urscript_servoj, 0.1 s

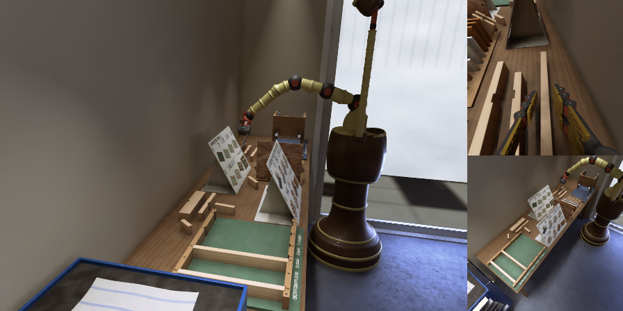R joints -16 69 -3 67 -119 -57 -122, 736 420 857, -11 73 -67, 99 15 0, 34. Torso joints 245. Base. Camera -285 2453 1506, 44 -85 -30, -88 -47 2
servoj([-0.2852, 1.2108, -0.0443, 1.1628, -2.0837, -1.0003, -2.1297])
rq_move(189)
set_torso([0.245])
set_base([0.000, 0.000, 0.0000])

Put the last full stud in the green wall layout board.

servoj([-0.2865, 1.2313, -0.0375, 1.1490, -2.0739, -0.9905, -2.1442])
